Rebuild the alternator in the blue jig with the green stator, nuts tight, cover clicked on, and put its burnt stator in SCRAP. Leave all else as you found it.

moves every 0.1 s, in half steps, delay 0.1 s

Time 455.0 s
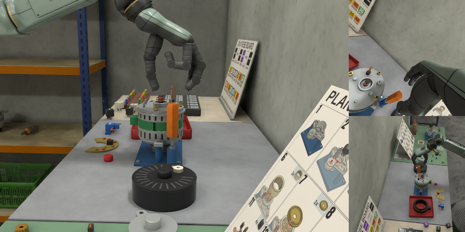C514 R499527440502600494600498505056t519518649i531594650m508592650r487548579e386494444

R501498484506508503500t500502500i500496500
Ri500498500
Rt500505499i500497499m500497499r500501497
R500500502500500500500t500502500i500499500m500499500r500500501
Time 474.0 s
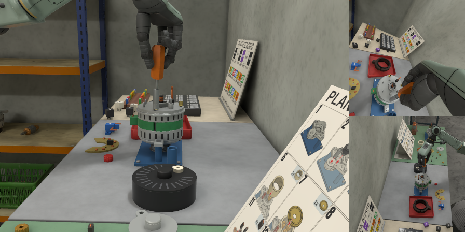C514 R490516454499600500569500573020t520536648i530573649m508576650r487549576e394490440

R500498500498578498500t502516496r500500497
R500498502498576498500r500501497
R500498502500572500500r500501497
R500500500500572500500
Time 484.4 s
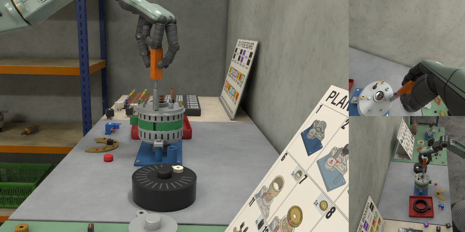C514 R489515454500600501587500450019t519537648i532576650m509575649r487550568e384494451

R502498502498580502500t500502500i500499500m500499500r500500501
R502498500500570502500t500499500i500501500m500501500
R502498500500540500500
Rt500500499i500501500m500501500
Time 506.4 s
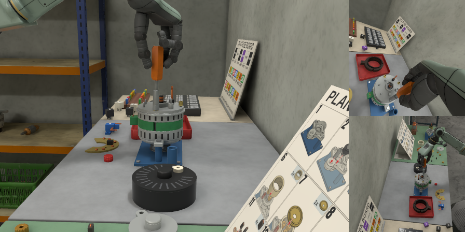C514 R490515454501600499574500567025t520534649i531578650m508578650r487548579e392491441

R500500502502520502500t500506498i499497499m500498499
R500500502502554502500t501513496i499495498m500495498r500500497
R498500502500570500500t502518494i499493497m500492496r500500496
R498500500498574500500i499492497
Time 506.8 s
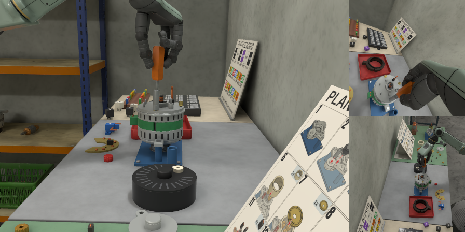C514 R490515454499600500581500559021t519535649i531575650m508577650r487548579e390492442

R500500500498574500500r500500497
R502498500500572498500r500500497
R500498500500572498500r500500497
R500498500498572500500r500501497
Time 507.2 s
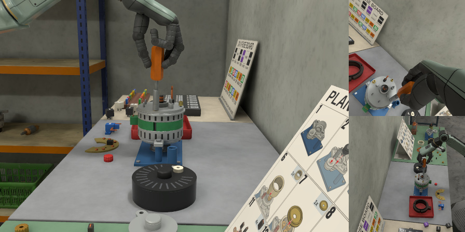C514 R490516454500600501600500507020t519536648i531574650m508576649r487548574e382495447

R500498502498572500500r500501497
R502498502498572500500
R502498500498572500500r500501497
R502498500500574500500t502515496i498493498
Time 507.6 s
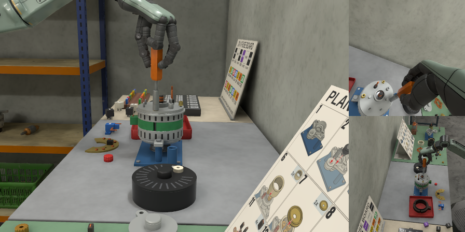C514 R489515454500600500589500454020t519536648i531574650m508577649r487549570e383494451

R500498500500574500500t501507498i499497499m500496499r500501500
R500498500500574502500t501500500i501500500m500499500r500499502
R500498500500556502500t500499500i500501500m500501500
R502498500498526502500i500501500
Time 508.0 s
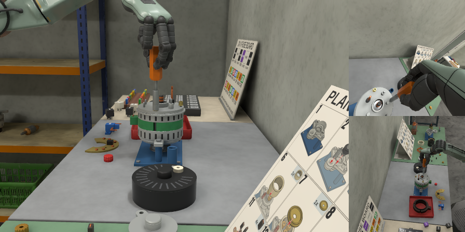C514 R489515454501600501551500414022t519535648i531574650m508577650r487550569e393491457

Rt501500500i500502500m500501500
Rt501499500i500502500m500502500
Rt501496500i500504500m500504500
Ri500505500r500500501
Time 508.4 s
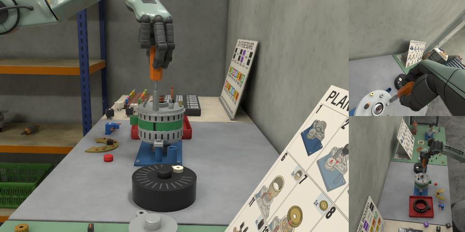C514 R490515454500600500541500409025t519534648i531576650m509579650r487549570e396489458

Ri500505500r500500505
Rr500499506
Rt500499500r500500506
Rr500500504
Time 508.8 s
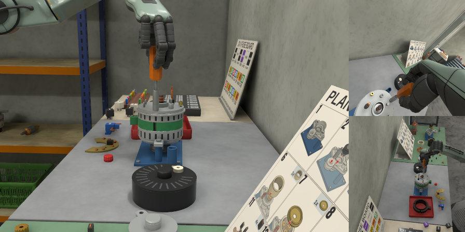C514 R490515454500600500541500409033t519530648i531582650m509582650r487548575e396489458

Rr500500503
hold
hold
hold
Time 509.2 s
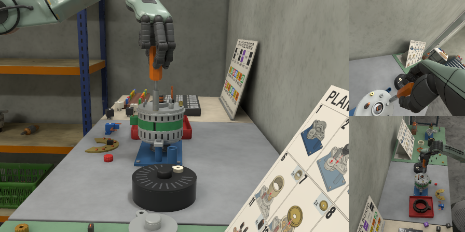C514 R490515454500600500541500409034t519530648i531582650m509582650r487548579e396489458

hold
hold
hold
R500500502500468500500
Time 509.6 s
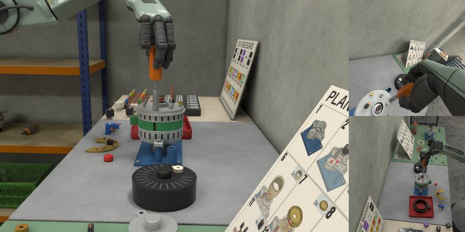C514 R490515454500600500541500409034t519530648i531582650m509582650r487548579e396489458

R500500500502434500500
R498500498502422500500m500501500
R496500497500420498500
R498500500500422498500
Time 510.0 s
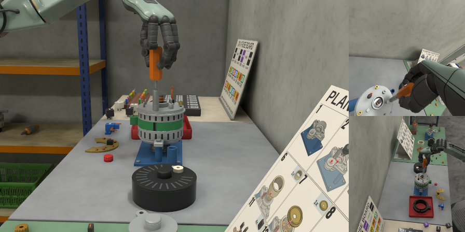C514 R490515454499600500572501431034t519530648i531582650m509583650r487548579e389492454

R500500500500426498500
R502500500500428498500
R500500500502428498500
R500498500502430500500
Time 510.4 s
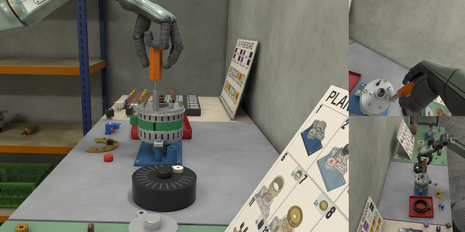C514 R490516454500600499598500481034t519530648i531582650m509583650r487548579e382495449

R500498498500430500500
R500500498500428498500t500501500i499498500m500498500
R500500500502426500500t500505500i499495500m500494500
R500500500502432500500t500508500i500492500m500491500
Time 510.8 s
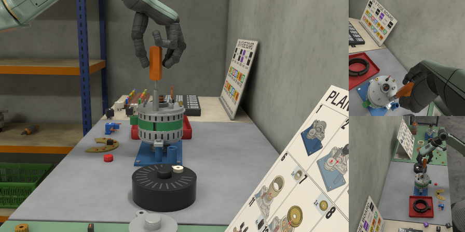C514 R489515454500600499594500535034t519530648i531582650m509583650r487548579e385494445

R500498498502458500500t500509500i500496500m500495500
R500500498502490500500t500498500i500496500m500501500
R500500500500528500500t500506498i499497499m499496498
R500500502500558500500t502517494i499492497m499490496r500501497
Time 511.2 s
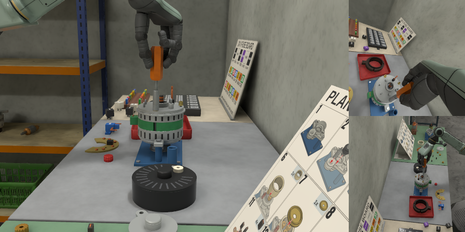C514 R490515454500600500578500563024t520534649i531577650m509578650r487548579e391492442

R497500504500570500500t503529490i498487496m499486495r500500496
R500500502500570500500t504529489i498487495m499486494
R500498500500570500500t504529490i498486495m499486494r500500497
R500498498500570500500t506529490r500500497
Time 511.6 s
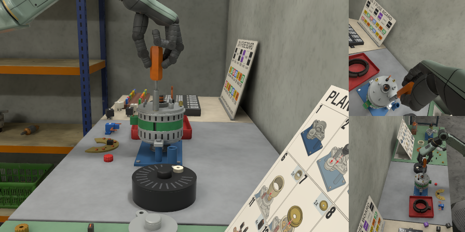C514 R490515454500600500598500520020t518537648i531575649m508576649r487548576e383494446

R502498500498570500500r500500497
R502498500498570500500t507525491i498489496m500487495r500501497
R500498500498570500500t508527491i497488496m500486495r500501497
R500498500498564500500t509529490i497487496m500485494r500501497
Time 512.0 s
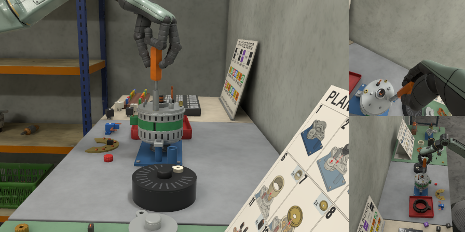C514 R489515454500600500595500468019t516537648i531574649m508575649r487549572e382495450

R502498500500540500500t510529490m499485494r500501497
Rt511529490
hold
Rt513529490r499502499
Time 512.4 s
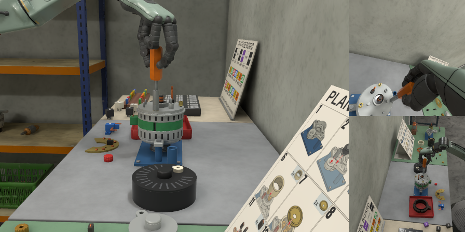C514 R490515454501600500581500441018t513537647i530573649m508576649r487550568e385494453

R500498498500494500500
R500500498500468502500t514527491i498489496m499486494
R500500498500444502500t511521494i498491497m499489496
R500498498500456500500t503508498i499496499m500496499
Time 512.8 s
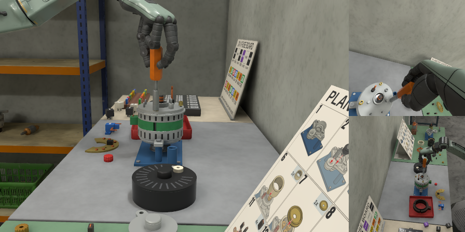C514 R490515454500600500587500450019t516537648i531574649m508575649r486552567e384494452

R500500500500482498500t496501499i500499499m501501500
R500500502t495500499i500499499m501502500
R500500502500498500500
R500500502500478500500t499500500i500501500m500501500
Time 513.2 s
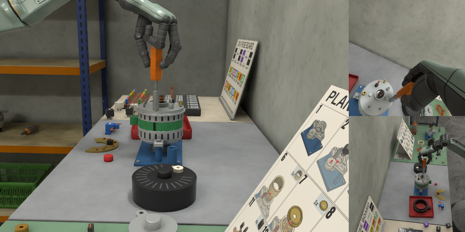C514 R490515454500600500595500469022t515535648i531575649m508577650r486552567e382495450

R498498500500458500500t500498500i500503500m500503500
R498498498500468500500t501495500i500507500m500507500r500498503
R500500498502488500500t503495501i500506501r501497507
Rt504497501m500503500r501497508
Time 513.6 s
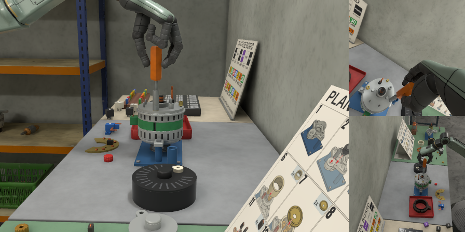C514 R490515454500600499599500489028t514532648i531579649m508580650r486552568e382495448

R500500502500500500500t504502501i500500501m500498500r501498509
Rt503506500i500496500m500494500
Rt501506500i500494500m500491500
Rt501505500i500494500m500495500
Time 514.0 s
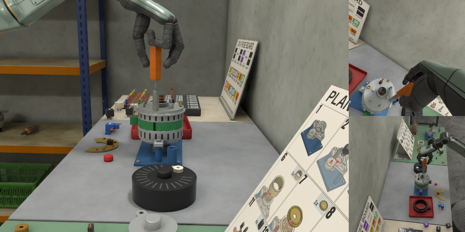C514 R490515454500600500600500490030t519532649i531581650m508581650r487548579e382495448

Rt500499500i500494500
Rt500504499i500498499m500498499
Rt501514496i499495498m500494497r500501497
Rt502519495i499494498m499492497r500500496
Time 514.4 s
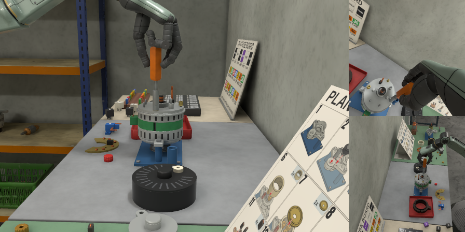C514 R490515454500600500600500490024t519533649i531575650m508576650r487548579e382495448

Ri499493498
R500498500i499492497m500491497r500500497
R500494500i498491497m500491497r500500497
R500492500r500500497
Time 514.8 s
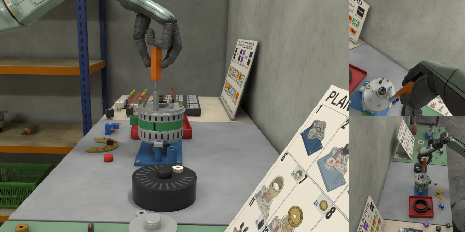C514 R490515454500600500600500490020t520536648i531575650m508576650r487548575e382495448

R500490500r500500497
R500490500r500501497
R500490500
R500488500t501518495r499501497
